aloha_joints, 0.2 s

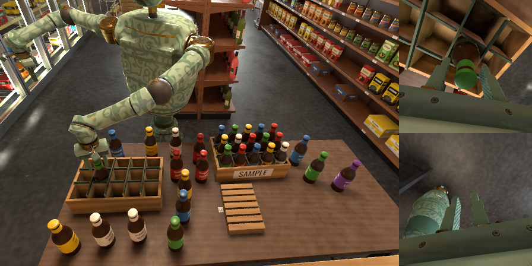R joints 74 101 -88 84 122 -89 29, 264 -665 261, -1 1 -100, -35 -94 0, 20. L joints 87 1 -112 54 121 -81 121, 535 22 178, 0 0 -100, 71 -71 0, 52. Torso joints 435. Base. Camera 906 602 898, -70 -27 -66, -42 91 6
[1.515, 0.016, -1.959, 0.943, 2.119, -1.410, 2.110, 0.47, 1.290, 1.765, -1.532, 1.467, 2.124, -1.545, 0.502, 0.18, 0.435, 0.000, 0.000, 0.000]

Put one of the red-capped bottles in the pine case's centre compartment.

[1.556, 0.037, -1.948, 0.993, 2.141, -1.441, 2.137, 0.47, 1.290, 1.766, -1.532, 1.469, 2.124, -1.545, 0.502, 0.18, 0.435, 0.000, 0.000, 0.000]
